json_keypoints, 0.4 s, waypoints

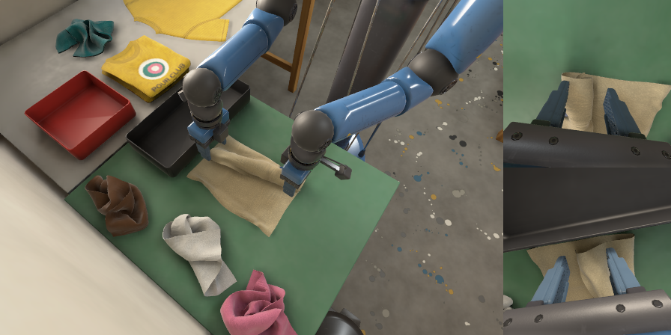R 494 -165 847, 0 0 -100, -100 -1 0, 53. L 448 66 847, -1 0 -100, 100 0 -1, 50. Base. Camera 763 158 1503, -38 -28 -88, -60 80 1
{"right": {"points": [494.0, -164.4, 966.6, 530.5, -164.7, 846.6, 457.4, -165.1, 846.6]}, "left": {"points": [448.9, 65.5, 967.1, 483.1, 66.1, 846.9, 413.2, 65.9, 847.4]}, "base": [0.0, 0.0, 0.000]}

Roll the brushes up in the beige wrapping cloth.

{"right": {"points": [495.8, -166.7, 956.6, 530.2, -166.9, 836.4, 460.1, -166.0, 836.7]}, "left": {"points": [450.0, 67.8, 957.1, 482.5, 67.1, 837.1, 417.0, 67.3, 837.2]}, "base": [-0.5, 0.5, 0.000]}
